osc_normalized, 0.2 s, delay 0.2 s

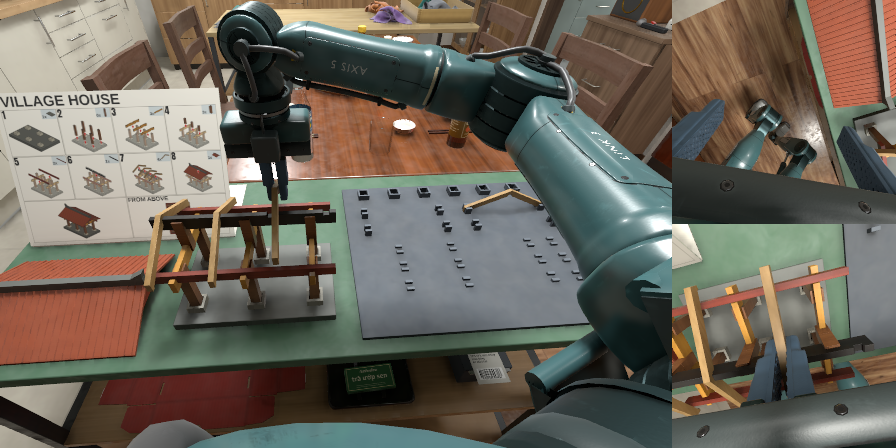R 498 -127 198, 0 0 -100, -37 -93 1, 7. L 411 312 278, 1 1 -100, 58 -82 0, 110. Base. Head -26 43. Camera 104 -36 496, 66 -32 -68, -44 -90 0

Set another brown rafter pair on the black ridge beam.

[0.000, 0.000, 0.000, 0.000, 0.000, 0.000, 1.00, 0.000, 0.000, 0.000, 0.000, 0.000, 0.000, -1.00, 0.000, 0.000, 0.000, 0.000, 0.000]
